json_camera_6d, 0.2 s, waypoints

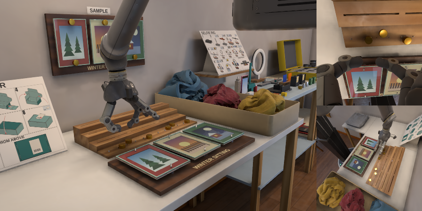R -119 79 937, 8 95 29, 76 -25 60, 27, tips 0 -26 158, 30 124 157, 0 24 160, -30 125 157. Camera 401, -3 -97 -25
{"arm": {"position": [-0.119, 0.079, 0.937], "rotation": [-0.649, -0.172, 0.741, 0.756, -0.249, 0.605], "gripper": 0.027, "thumb": [0.000, -0.026, 0.158], "index": [0.030, 0.124, 0.157], "middle": [0.000, 0.024, 0.160], "ring": [-0.030, 0.125, 0.157]}}

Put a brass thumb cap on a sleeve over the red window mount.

{"arm": {"position": [-0.124, 0.078, 0.944], "rotation": [-0.649, -0.173, 0.741, 0.756, -0.249, 0.605], "gripper": 0.027, "thumb": [0.000, -0.026, 0.158], "index": [0.030, 0.124, 0.156], "middle": [0.000, 0.024, 0.160], "ring": [-0.030, 0.125, 0.157]}}
